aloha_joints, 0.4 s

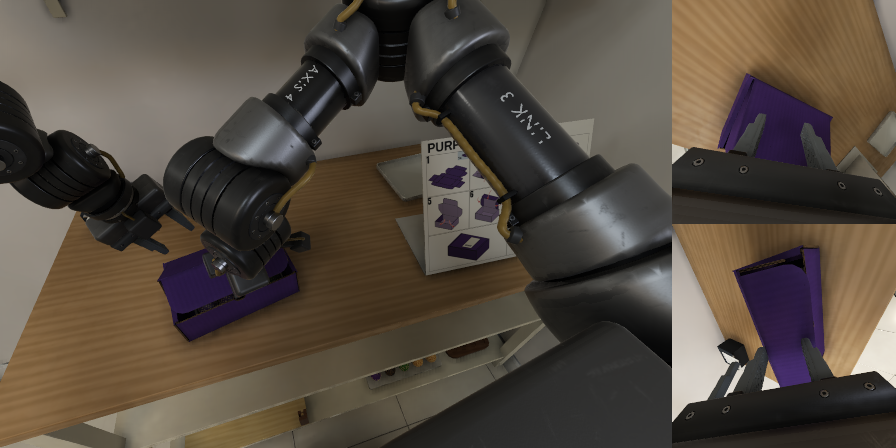R joints 115 -1 -110 125 -69 -23 118, 474 6 164, 53 18 -83, -83 -8 -55, 47. L joints 109 23 -108 101 -57 6 11, 577 92 174, 22 -29 -93, 31 -88 35, 50. Torso joints 746. Base. Head -24 46. Camera 123 -33 583, 64 -28 -72, -40 -91 0
[1.908, 0.405, -1.882, 1.762, -1.002, 0.106, 0.196, 0.45, 2.011, -0.018, -1.915, 2.176, -1.196, -0.401, 2.051, 0.43, 0.746, 0.000, 0.000, 0.000, -0.417, 0.803]

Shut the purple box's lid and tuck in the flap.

[1.800, 0.215, -1.944, 1.333, -0.894, 0.301, -0.232, 0.45, 2.010, -0.019, -1.915, 2.175, -1.196, -0.401, 2.049, 0.43, 0.746, 0.000, 0.000, 0.000, -0.414, 0.802]
